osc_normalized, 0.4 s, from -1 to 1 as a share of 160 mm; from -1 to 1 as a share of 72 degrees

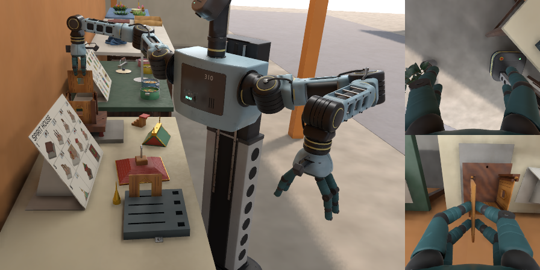R 117 -737 1024, 0 0 -100, 60 80 0, 0, tips 19 -6 130, 19 9 130, -19 8 130, -19 -7 130. L 303 504 1007, 0 0 -100, 0 -100 0, 112, tips 19 66 131, 19 -66 131, -19 -66 131, -19 66 131. Base. Camera 1068 800 1500, -71 -58 -40, -65 75 6

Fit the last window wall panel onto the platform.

[-0.008, -0.004, -0.034, 0.013, -0.008, 0.000, 1.00, 0.000, 0.000, 0.000, 0.000, 0.000, 0.000, 0.000, 0.000, 0.000, 0.000, 0.000, 0.000, 0.000, 0.000, 0.000, 0.000, 0.000, 0.000, -1.00, 0.000, 0.000, 0.000, 0.000, 0.000, 0.000, 0.000, 0.000, 0.000, 0.000, 0.000, 0.000, 0.000, 0.000, 0.000]
